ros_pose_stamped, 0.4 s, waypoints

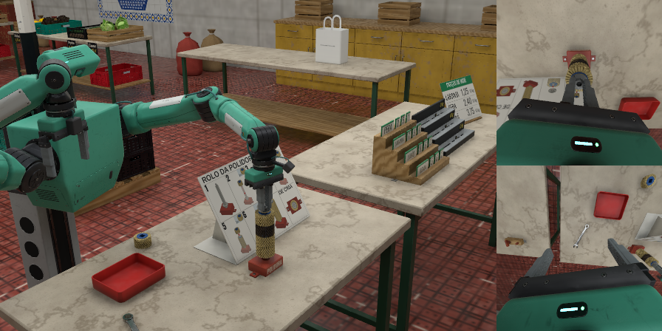R 407 -412 462, 0 0 -100, 0 100 0, 110. L 746 0 216, 0 0 -100, -48 -88 0, 16. Base. Camera 1284 -1365 919, -37 86 -36, 92 38 -3
right_pose: {position: {x: 0.4074, y: -0.4117, z: 0.4623}, orientation: {x: 0.000, y: -1.000, z: -0.001, w: 0.001}}
right_gripper: {position: 0.1100}
left_pose: {position: {x: 0.7461, y: 0.0005, z: 0.2155}, orientation: {x: 0.969, y: -0.246, z: 0.002, w: 0.001}}
left_gripper: {position: 0.0159}
base: {forward: 0.0000, left: 0.0000, turn_left: 0.000}

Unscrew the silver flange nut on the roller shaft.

right_pose: {position: {x: 0.4070, y: -0.4114, z: 0.4625}, orientation: {x: 0.000, y: -1.000, z: 0.000, w: 0.001}}
left_pose: {position: {x: 0.7448, y: 0.0017, z: 0.2156}, orientation: {x: 0.970, y: 0.244, z: 0.002, w: 0.000}}
left_gripper: {position: 0.0000}
base: {forward: 0.0000, left: -0.0001, turn_left: 0.000}
